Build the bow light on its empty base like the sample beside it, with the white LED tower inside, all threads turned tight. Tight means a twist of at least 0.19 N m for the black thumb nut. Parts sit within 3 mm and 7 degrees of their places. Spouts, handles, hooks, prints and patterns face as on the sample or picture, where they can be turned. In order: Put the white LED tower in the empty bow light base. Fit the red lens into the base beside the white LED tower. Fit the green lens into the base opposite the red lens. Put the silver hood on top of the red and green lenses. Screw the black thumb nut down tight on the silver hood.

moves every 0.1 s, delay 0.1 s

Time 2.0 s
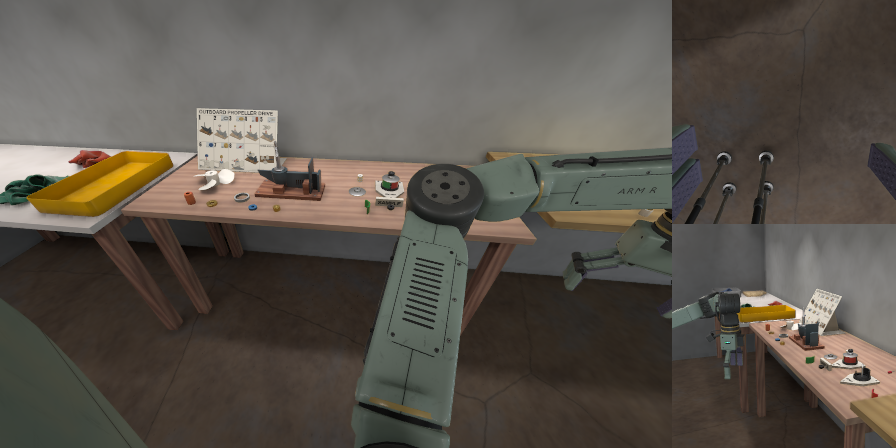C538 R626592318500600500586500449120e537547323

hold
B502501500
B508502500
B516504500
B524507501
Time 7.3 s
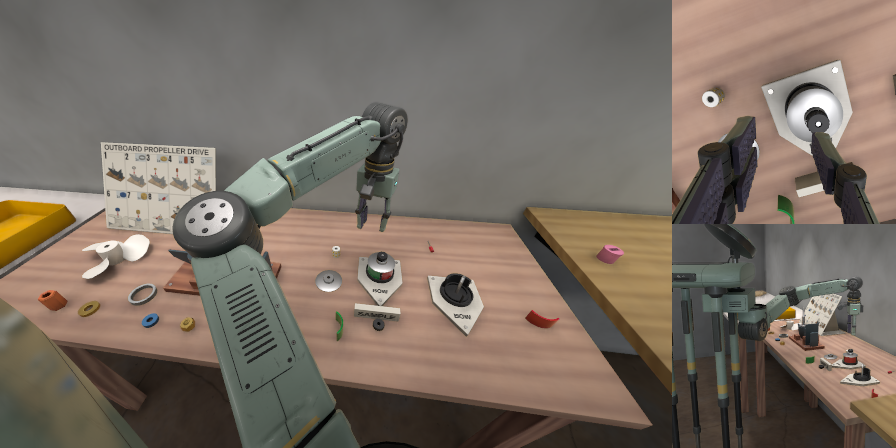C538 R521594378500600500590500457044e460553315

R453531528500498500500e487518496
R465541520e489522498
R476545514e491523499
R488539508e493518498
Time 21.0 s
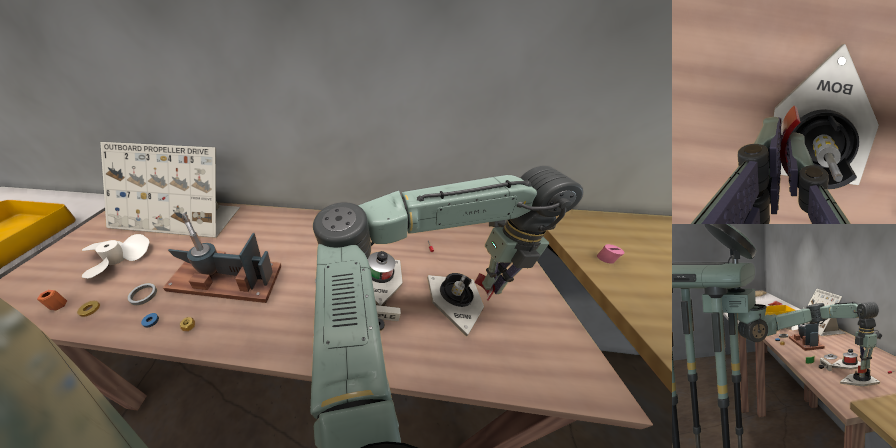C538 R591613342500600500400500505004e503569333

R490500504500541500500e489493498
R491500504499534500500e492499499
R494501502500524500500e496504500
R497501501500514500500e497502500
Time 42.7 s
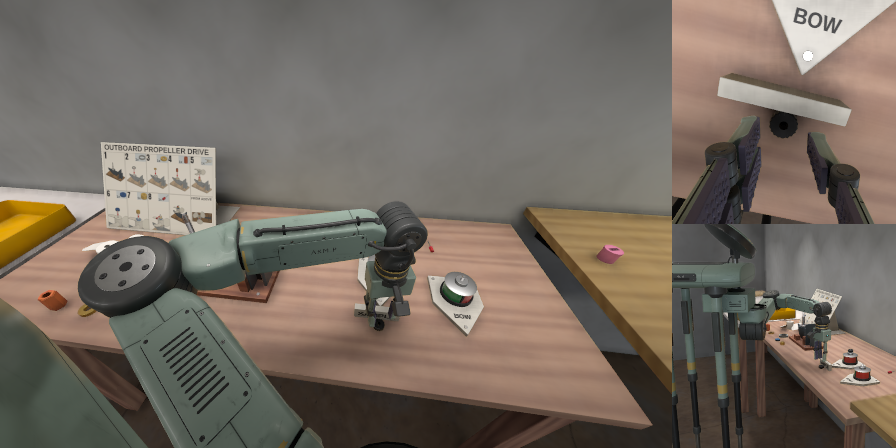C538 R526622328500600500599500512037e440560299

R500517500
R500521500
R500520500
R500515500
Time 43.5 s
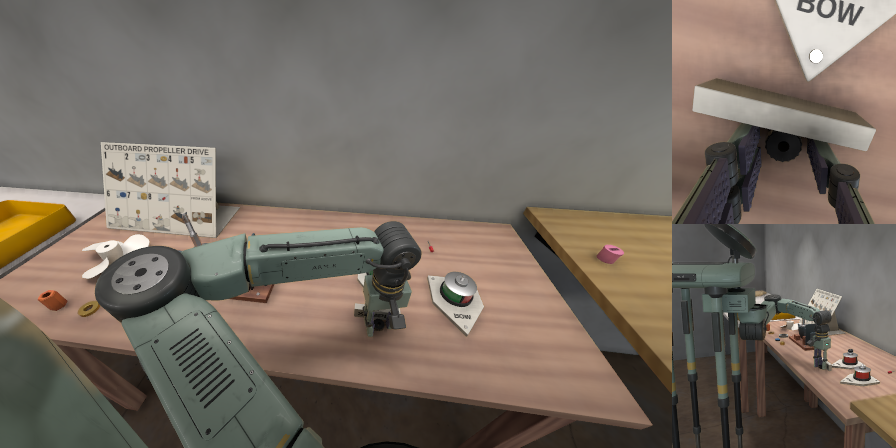C538 R526632328500600500599500512037e440565300

R500500500500500500486
hold
hold
hold
hold
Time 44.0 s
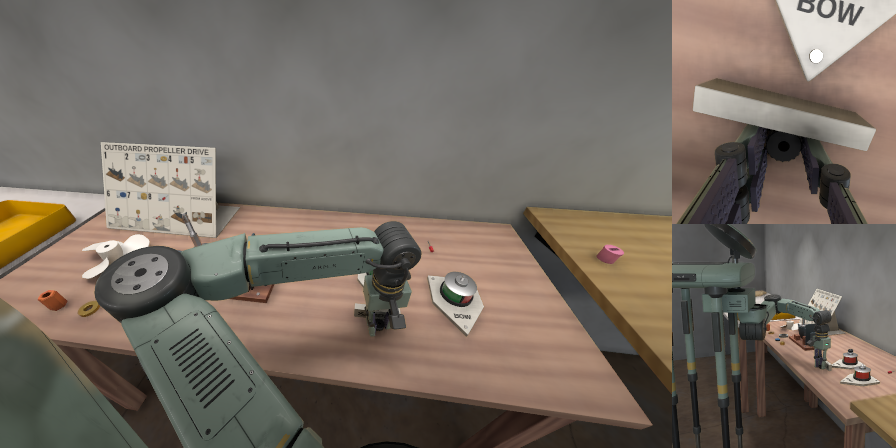C538 R526632328500600500599500512027e440565300

hold
R500495500500500500495
R500485500e500491498
R502470501500498500500e502482498
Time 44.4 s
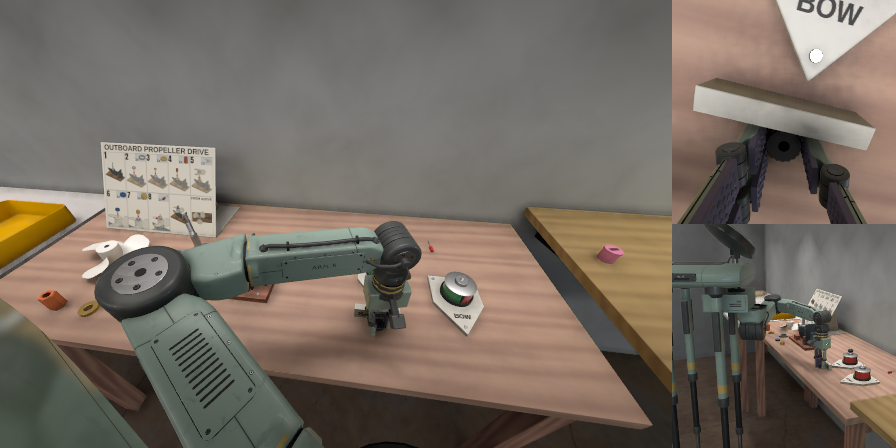C538 R526632328500600500599500512027e440565300

R508456503500495500500e508476502
R521454509499487500500e520472513
R538463516499476500500e535471526
R552476521500467500500e548472534
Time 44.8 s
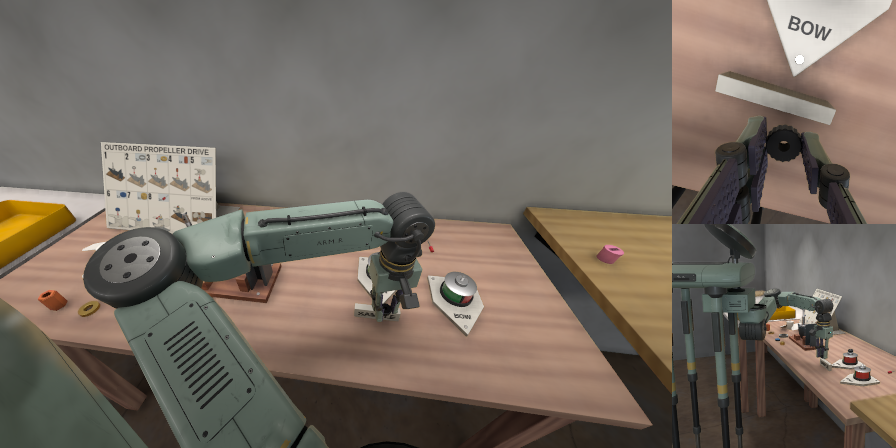C538 R530616330500600500598500521027e444556302

R558489523501464500500e552491539
R561496524501462499500e556499538
R562501524500462499500e558497532
R558501523501464499500e556492523
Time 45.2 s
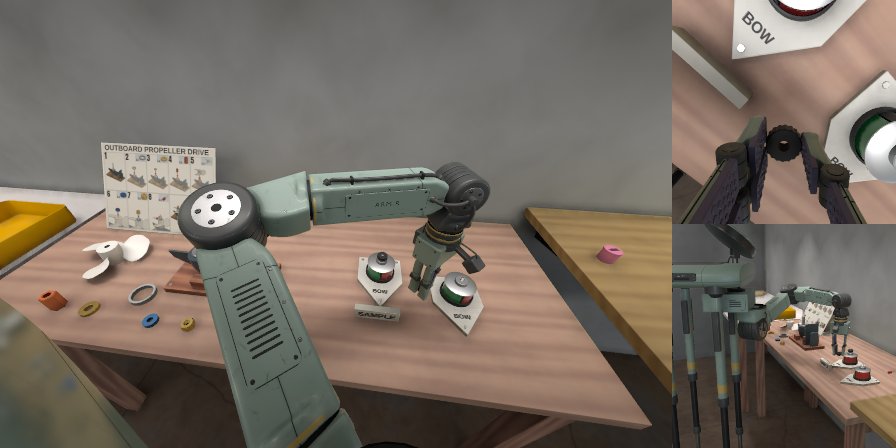C538 R553609339499600499575501566027e466550317

R554500522501466500500e554492517
R545501519501471499500
R532502513501479499500
R518502508501488499500
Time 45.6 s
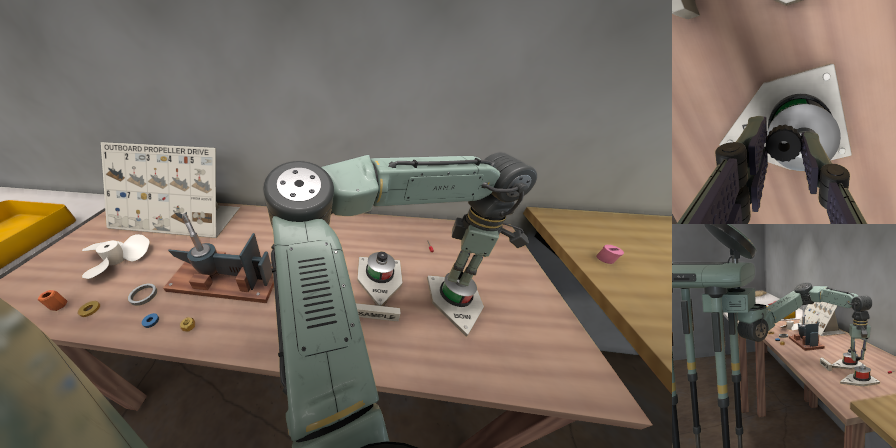C538 R576609348499600499535501594027e489547325

hold
R501501501
hold
hold
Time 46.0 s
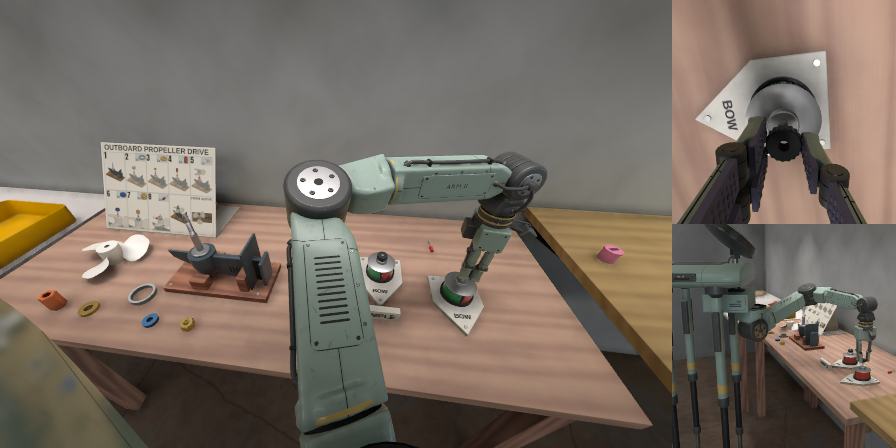C538 R580609350500600500525500597027e493547326

R500501500500493500500
R500503500500487500500
R500507500500488500500
R500510499500493500500
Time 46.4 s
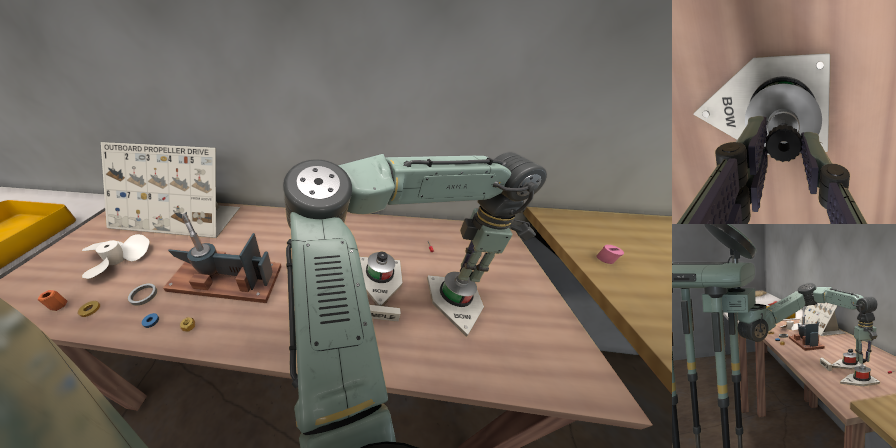C538 R580610350500600500515500599027e493547326

R499510500
R499508500500499500500
R500504500
R500503500
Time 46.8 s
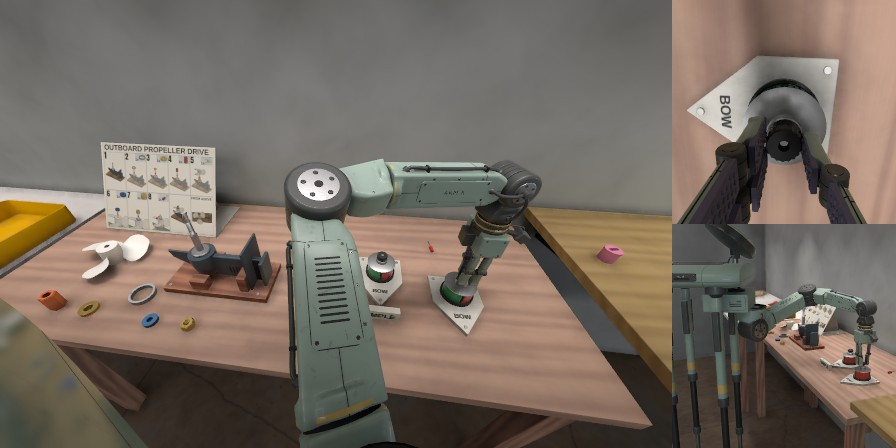C538 R580613350500600500509500600027e493548327

hold
hold
R500502500500525500500e500503501
R500501500500550500500
R500501500500560500500e498513504
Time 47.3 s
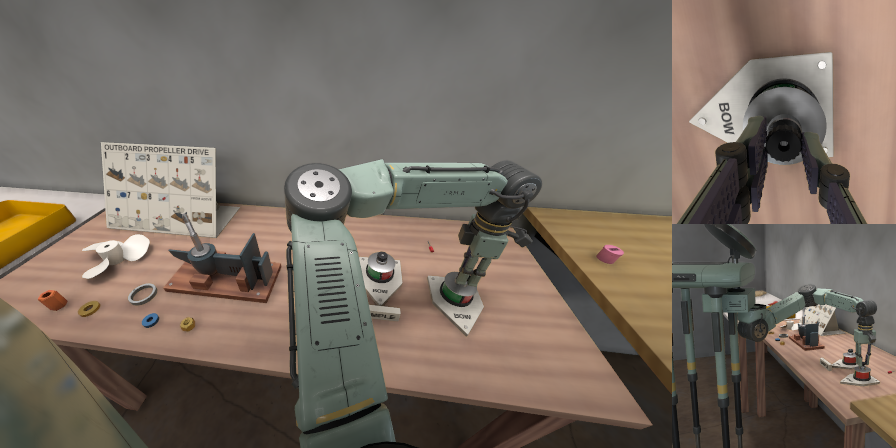C538 R580613350500600500532500595027e493548327

R500501500500560500500
R499501500501561500500e498514504
R499501500500562500500
R499501500500562500500e499512503
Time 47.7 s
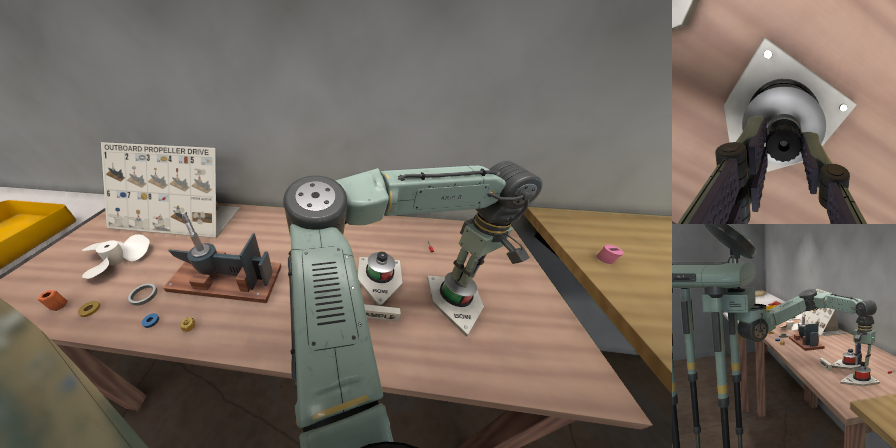C538 R580614350500600500593500536027e492554329

R499501500500562500500
R499501500500563500500e498510502
R499501501500561500500
R499501501500561500500e500510502
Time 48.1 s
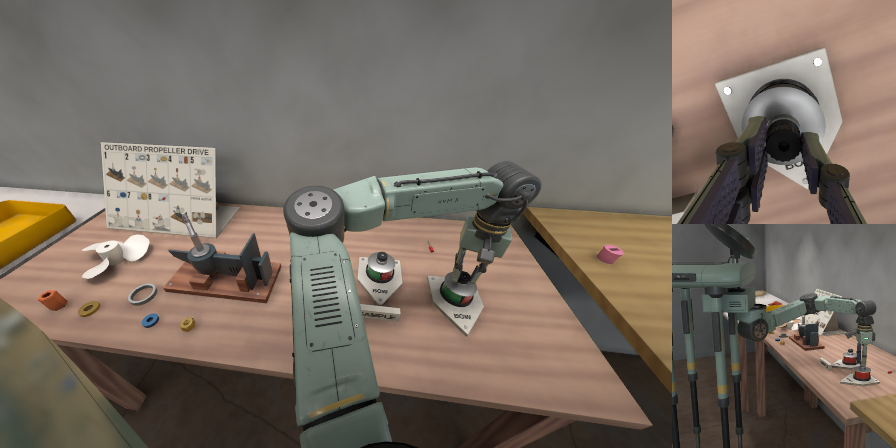C538 R580614350500600500586500449027e492559330

R500501501500562500500
R500501501500561500500e501510502
R500501501500560500500
R500501501500561500500e499508501
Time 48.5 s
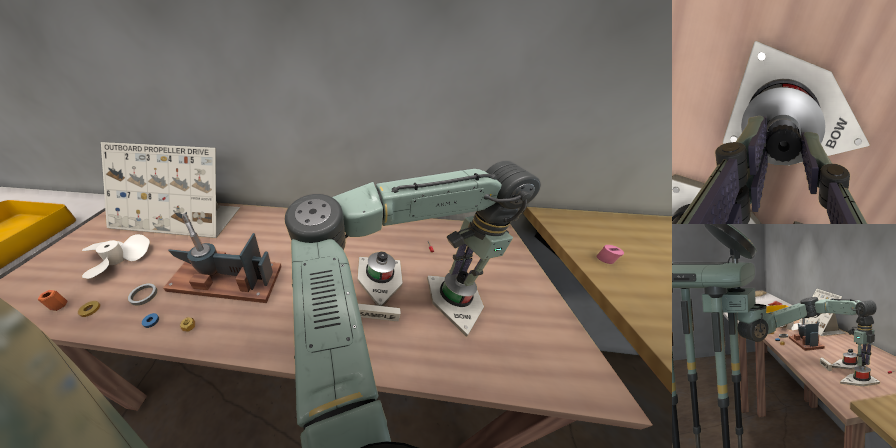C538 R579614350500600500513500401027e492564331

R500501501500561500500
R500501501500561500500e500507501
R501501501500561500500
R501501501500562500500e502505501
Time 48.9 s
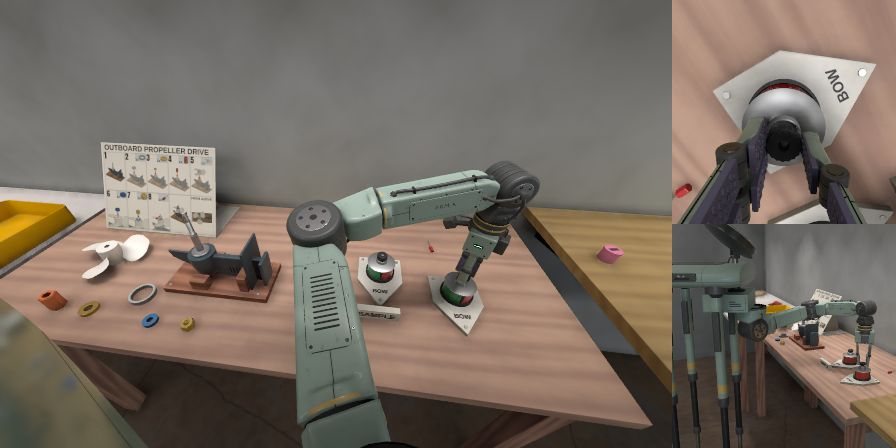C538 R579614350500600500431500428027e492567331

R501501501500560500500
R501501501500562500500e502506501
R501501500500560500500
R501501500500561500500e499493499
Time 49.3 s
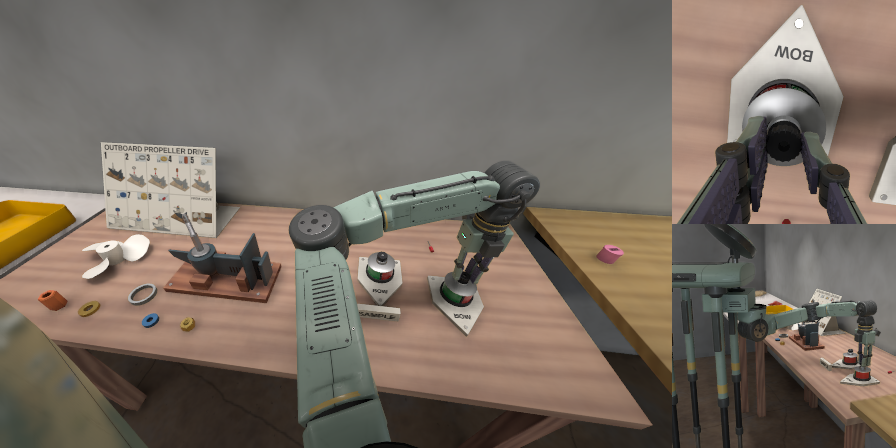C538 R580614351500600500400500509027e493570332

R501501500500562500500e498486498
R501501500500561500500
R501501500500557500500e502504501
R500501500500536500500
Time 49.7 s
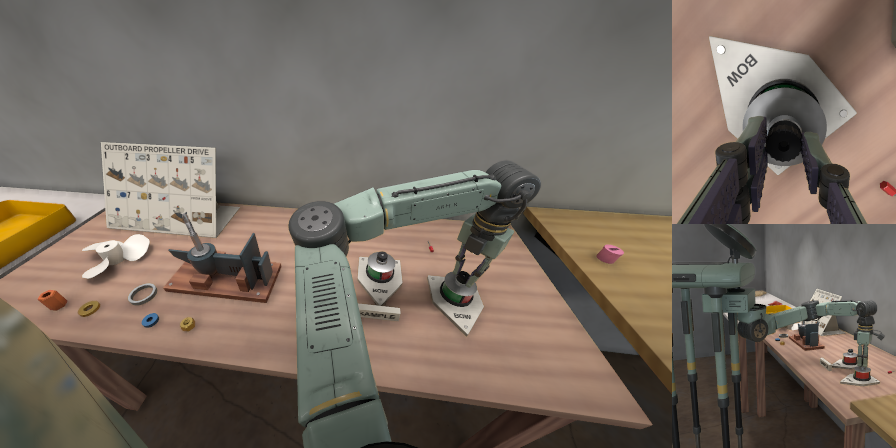C538 R580614350500600500444500583027e493568332

R500501500500514500500
hold
hold
R500501501500499500510
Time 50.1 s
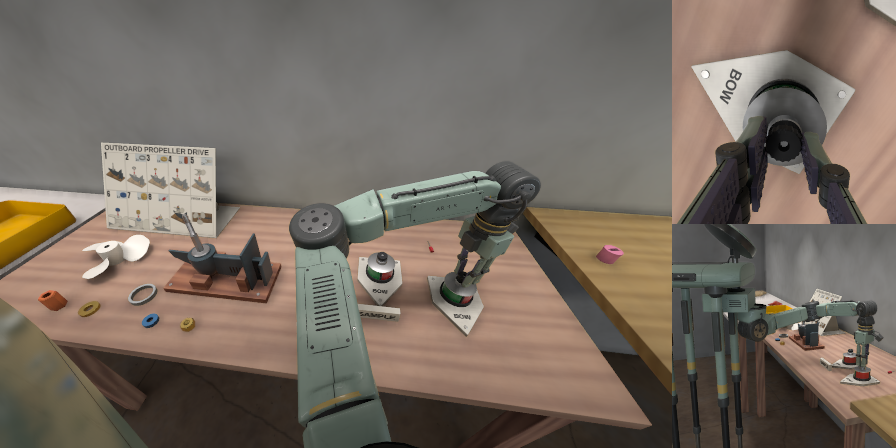C538 R580614350500600500464500593027e493569332

R500501501500499500508
R500500500
hold
R500499500500496500500
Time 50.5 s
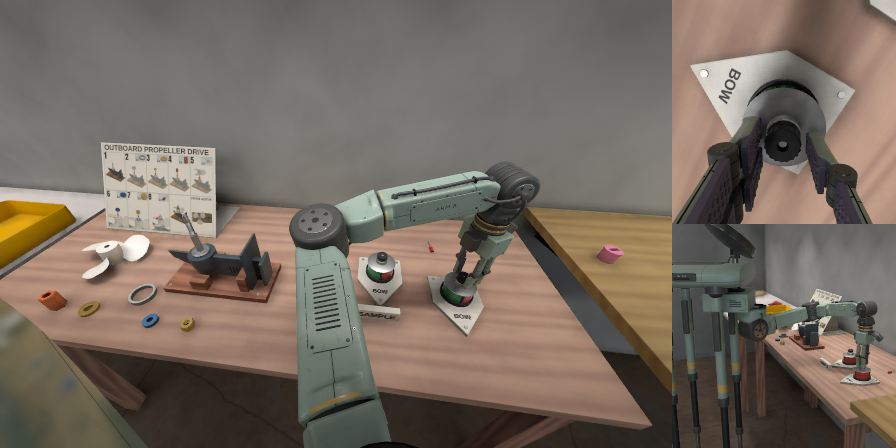C538 R580614350500600500463500593035e493569332

R499500500500475500500
R498500499500453500500e498494499
R499500499500442500500
R499500500500440500500e500492499
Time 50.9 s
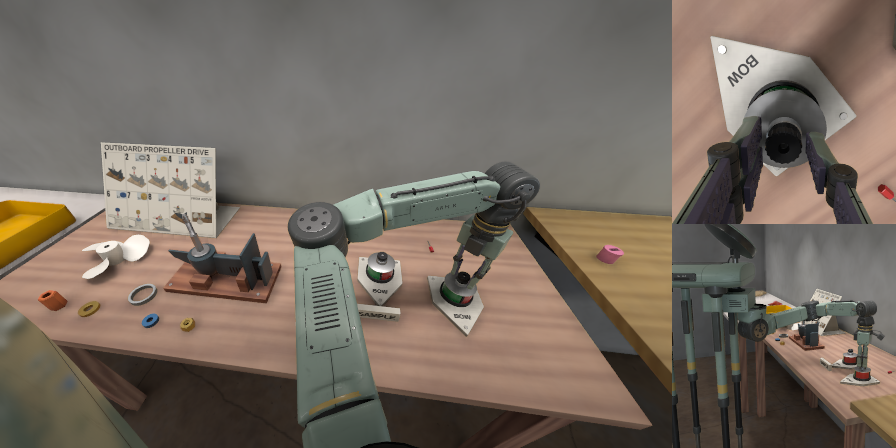C538 R580614350500600500426500567035e493568332

R500500500500440500500
R500500500500438500500e498490498
R500500499500439500500
R500500500500440500500e499490498
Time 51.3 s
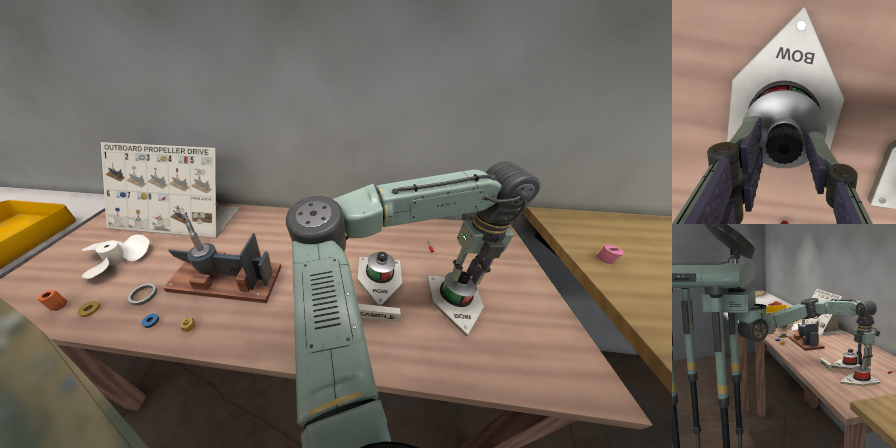C538 R580614350500600500401500485035e492565331

R500500500500439500500
R500500500500440500500e500490498
R500500500500440500500
R500500500500439500500e500489498
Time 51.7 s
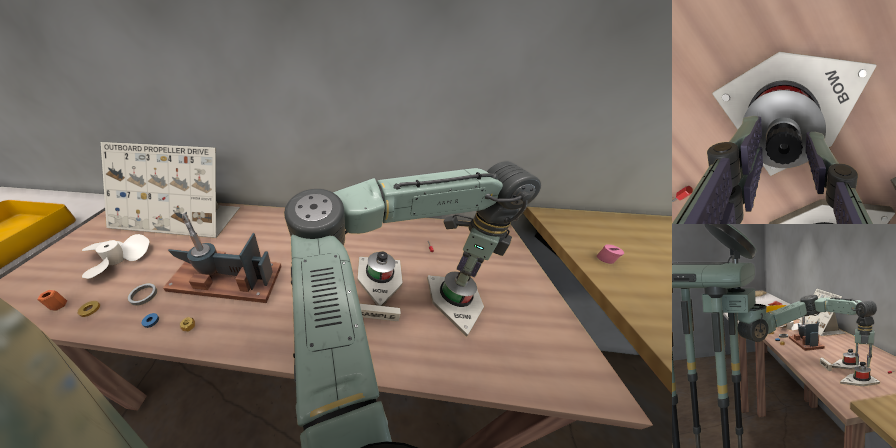C538 R580614350500600500449500414035e492561330

R501500500500439500500
R500500500500439500500e500487497
R500500500500440499500
R500499500500440500500e500486496
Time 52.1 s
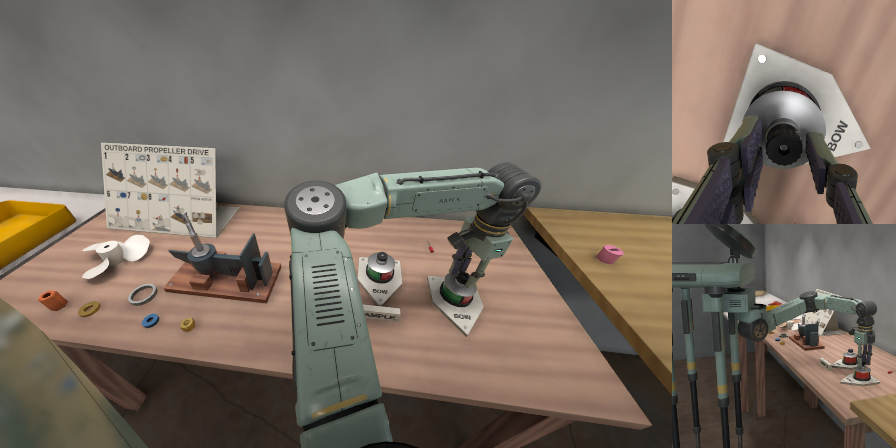C538 R580614350500600500534500406035e492557329

R500500500500439500500
R501500500500439500500e501485495
R500500500500440499500e500492497
R500499500500440500500e499500500
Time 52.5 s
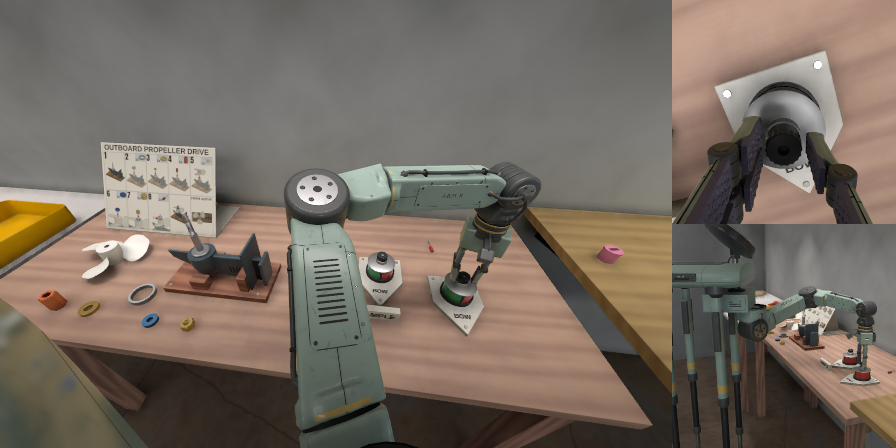C538 R580614350500600500595500468035e493551328

R500500500500440500500
R500500500500441500500e500500500
R500500500500439500500
R500500501500440500500
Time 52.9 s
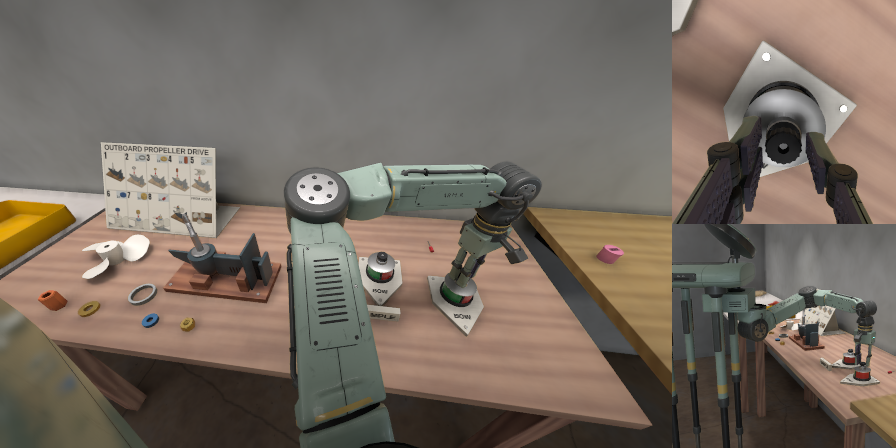C538 R580614350500600500585500552035e493550328

R500500501500438500500
R500500500500443500500
R500500500500465500500
R500500500500487500500
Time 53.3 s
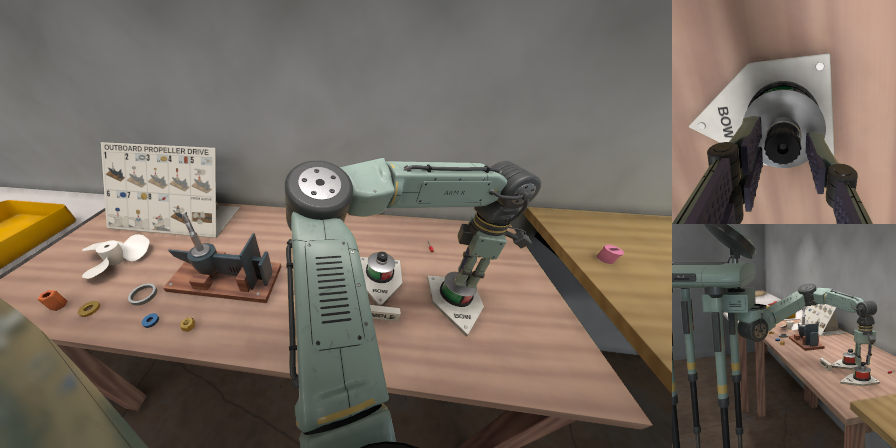C538 R580614350500600500518500598035e493547327

hold
hold
R500500500500501499489
hold
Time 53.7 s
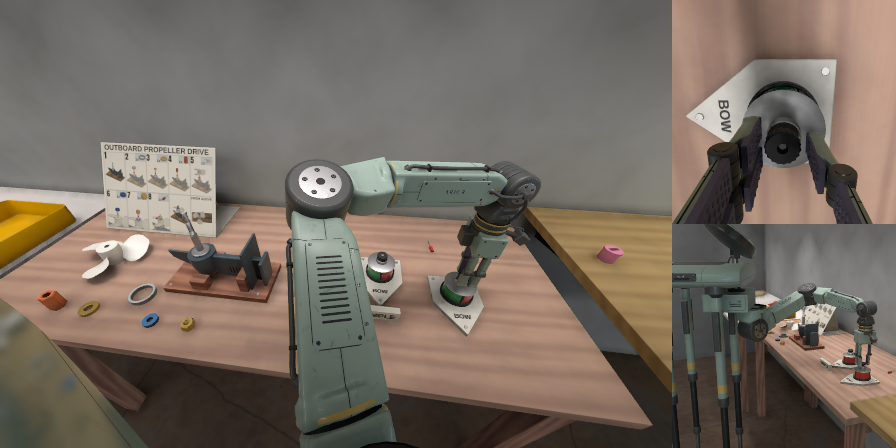C538 R580614350500600500513500599035e493547326

R500500500500500500500
hold
R500500501500504500495
R500500501500525500500e499503501
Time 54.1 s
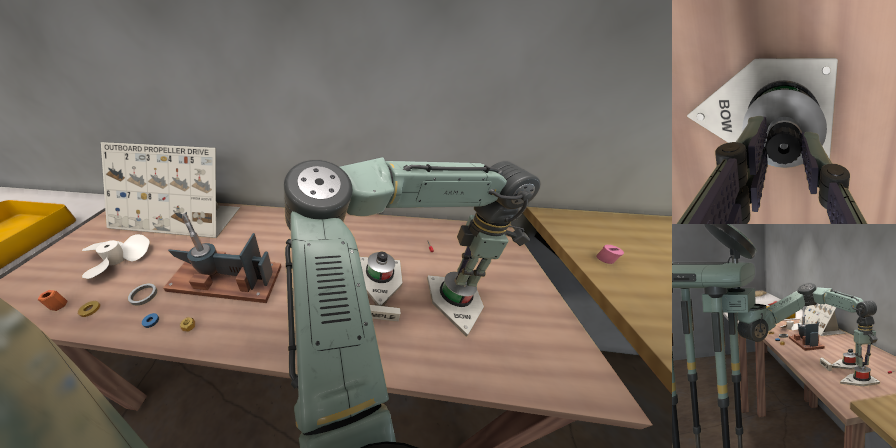C538 R580614350500600500514500599027e493547326

R500500500501547500500
R500500500501559500500e498513504
R500500501500561500500
R500500501500561500500e499513504
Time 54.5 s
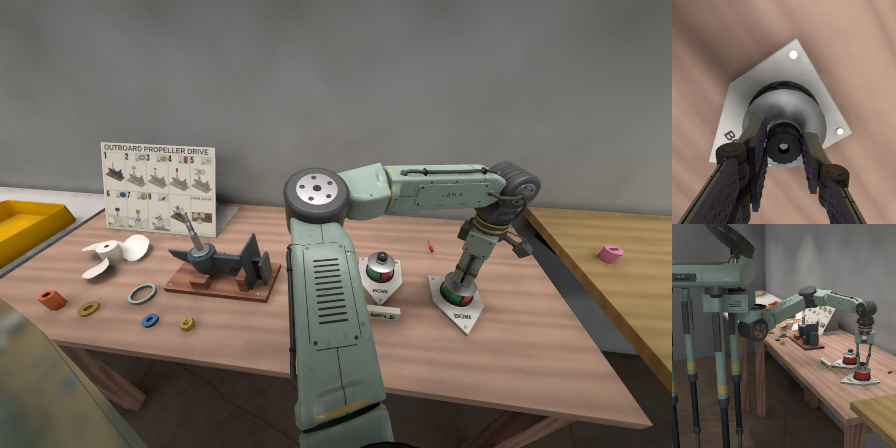C538 R580614350500600500573500569027e492550328

R500500501500562500500
R500500501500561500500e499512503
R500500500500562499500
R500500500500561499500e500512503
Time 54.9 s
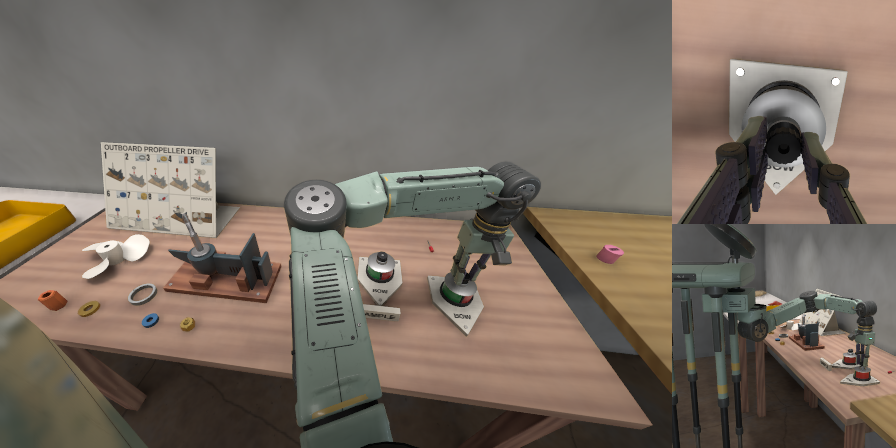C538 R580614350500600500599500486027e492556329

R500500500500562500500
R500500500500561500500e500509502
R500500500500561499500
R500500500500560499500e499507501
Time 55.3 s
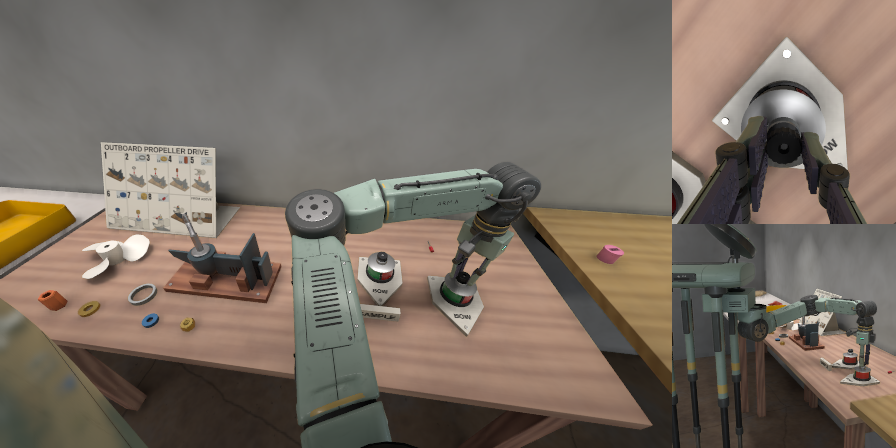C538 R580614350500600500550500414027e492561330

R500500500500561500500
R500500500500561500500e502509502
R500500500500561500500
R500500500500560500500e501506501
